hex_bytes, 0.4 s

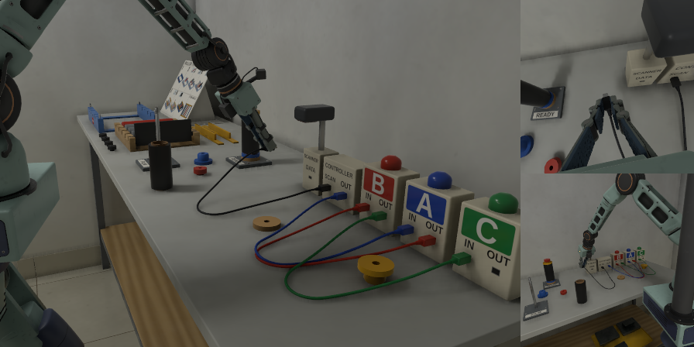R 17 274 1189, 48 82 32, 57 -1 -82, 16. Base. Camera 1244, 0 29 96, 100 0 0

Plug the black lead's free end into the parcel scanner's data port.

6CFC3A8E37317EC946FF6800800800
